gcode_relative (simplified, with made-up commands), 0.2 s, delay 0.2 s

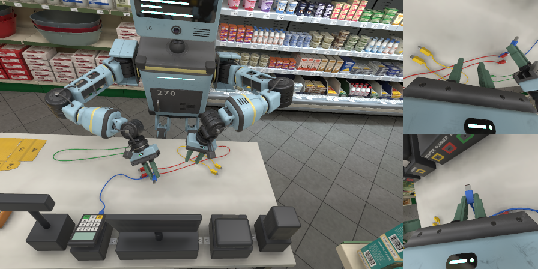R 526 -65 934, 50 43 -75, 9 -89 -45, 15. L 480 86 989, 2 -28 -96, 3 -96 28, 34. Base. Camera 1047 45 1665, -73 9 -68, 3 100 9

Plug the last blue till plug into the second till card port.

T1 G91 G1 X22.4 Y-25.7 Z-0.6 A-7.1 B0.4 C-0.7 S0.0
T2 G91 G1 X-2.3 Y9.2 Z4.8 A5.8 B0.2 C0.1 S33.7
